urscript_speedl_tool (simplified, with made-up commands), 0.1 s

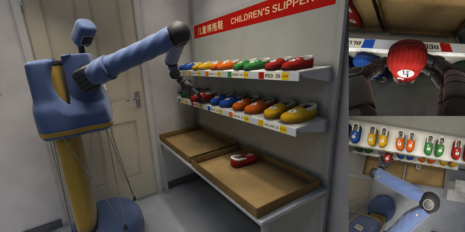R 149 298 1625, 59 75 28, -42 -1 91, 79, tips 0 -54 177, 15 48 178, -15 48 178. Base. Camera 729, -2 26 97, 100 9 0

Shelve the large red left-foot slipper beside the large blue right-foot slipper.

speedl(in_tool([-0.137, -0.005, 0.159, 0.00, 0.00, 0.00]), a=5)
rq_move(146)
set_thumb([0.000, 0.000, 0.000])
set_index([0.000, 0.000, 0.000])
set_middle([0.000, 0.000, 0.000])
set_base([0.000, 0.000, 0.00])
